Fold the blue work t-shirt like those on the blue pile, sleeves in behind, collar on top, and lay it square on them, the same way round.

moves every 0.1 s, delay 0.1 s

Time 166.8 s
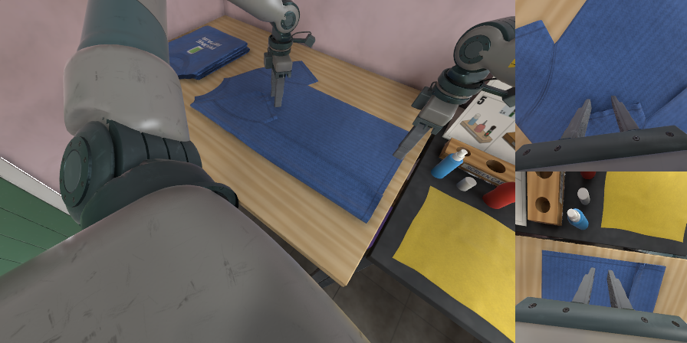C556 R592612340500600500435500424030e616536259 L515628413500600500517500401048e448517381 E553556

L514490504
L513486505
L512484505
L511485504
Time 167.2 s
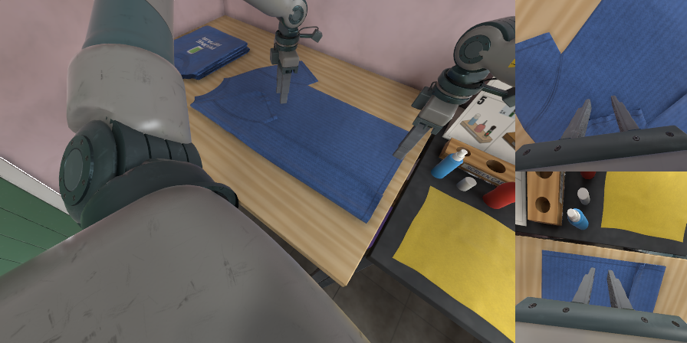C556 R592612340500600500435500424030e616536259 L520625415500600500517500401048e452516381 E553556

L508488502
hold
hold
hold
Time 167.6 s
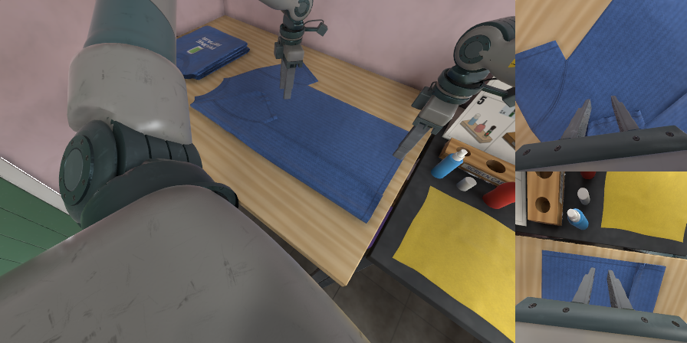C556 R592612340500600500435500424030e616536259 L522622416500600500517500401048e454515381 E553556

hold
L497491498500502500492
L494483497500504500500
L491474496500506500500
L488467495500508500500
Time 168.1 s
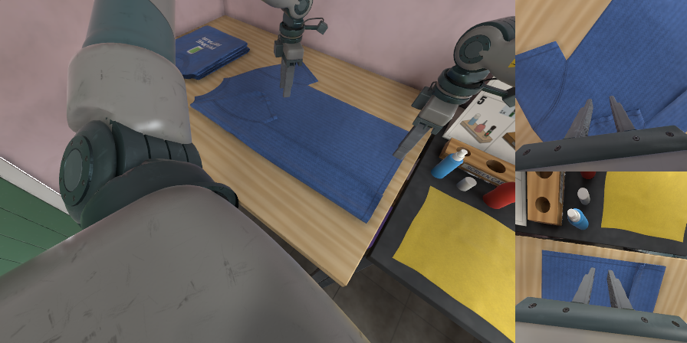C556 R592612340500600500435499424030e616536258 L522620416500600500515500401040e453514380 E553556

L487463494500509500500
L487462495500509501500
L488466495500509501500
L490471495500507501500
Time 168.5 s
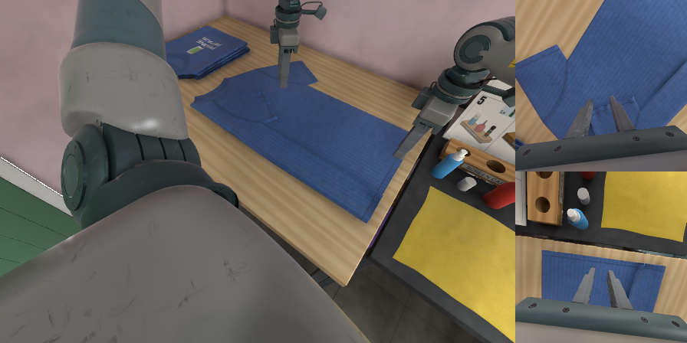C556 R592612340500600500435500424030e616536259 L518610415501600500506500400040e446511378 E553556

L493481496
L496489497500502500500
hold
L499498499
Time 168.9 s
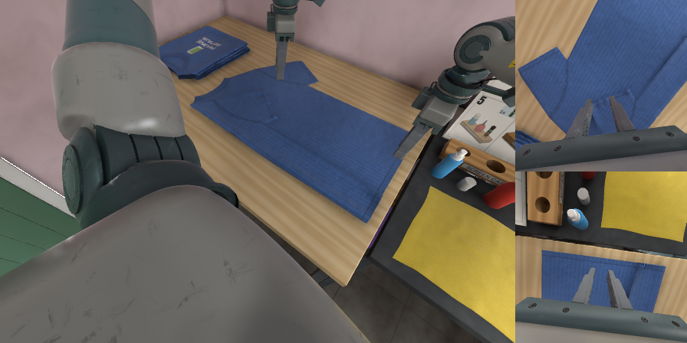C556 R592612340500600500435500424030e616536259 L515603414500600500500500400040e442510377 E553556

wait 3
L499498499
L498497500
L496496501
L494496502500499499500
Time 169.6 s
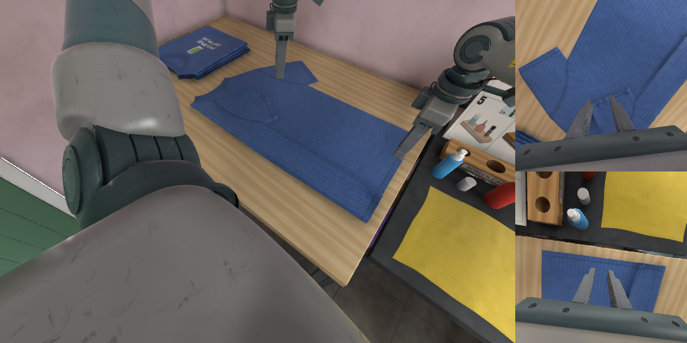C556 R592612340500600500435500424030e616536259 L515602414500600500500500400040e442510377 E553556

L492495502500498499500
L490494503500497498500e493500498
L488493504501497498500
L487492505501497498500
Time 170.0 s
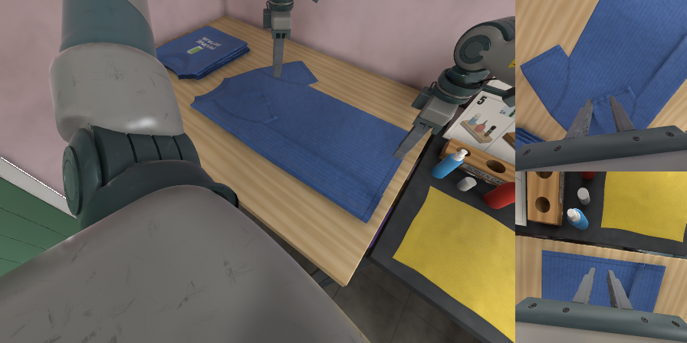C556 R592612340500600500435500424030e616536259 L513601415501600500501500400040e440510376 E553556

L485492506500497498500
L483492507500496498500e486503497
L482492507500496497500e484503496
L481493506500495497500e482504495
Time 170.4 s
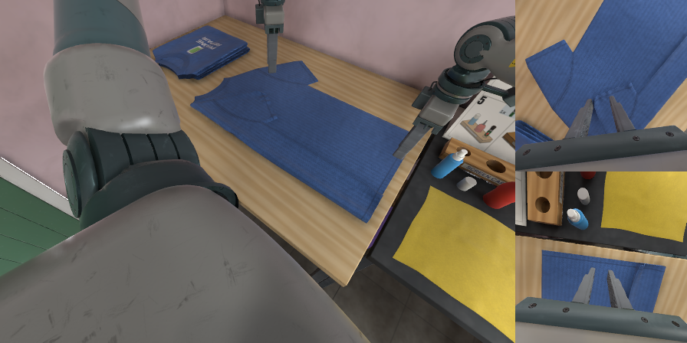C556 R592612340500600500435500424030e616536259 L509599418504600500505500400040e434511375 E553556

L480493506500495496500e480506495
L479494506500495496500e479508495
L479495505499495495500e478510495
L479496504499496495500e478512495
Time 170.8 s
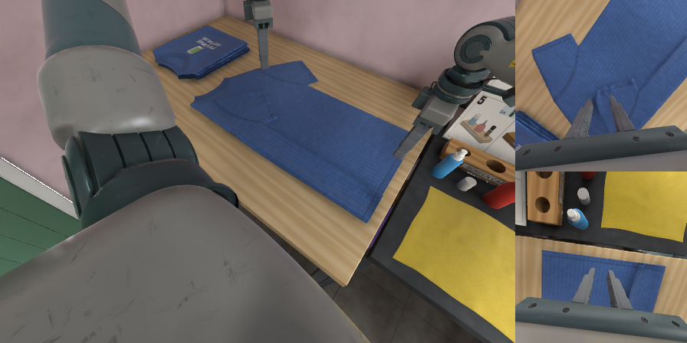C556 R592612340500600500435499424030e616536259 L502598420508600500510500401040e427513373 E553556

L480497504499496495500e478514495
L480499503498496495500e478516495
L482500502498495494500e479518495
L483502500497496494500e479520495
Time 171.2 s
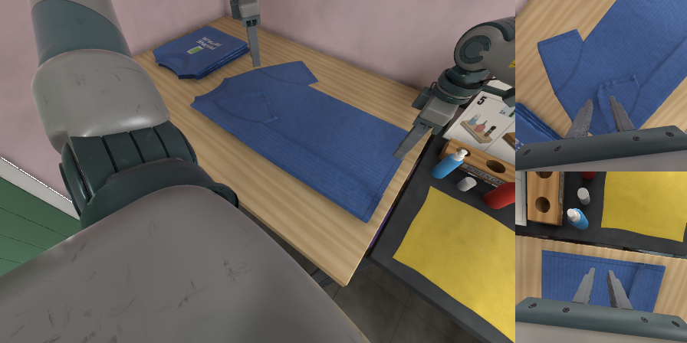C556 R592612340500600500435499424030e616536259 L496597422514599500515497401040e419517371 E553556

L486504499497496493500e480524496
L488505498497497493500e482525497
L491508497497497493500e483528497
L495509496496498492500e486528498
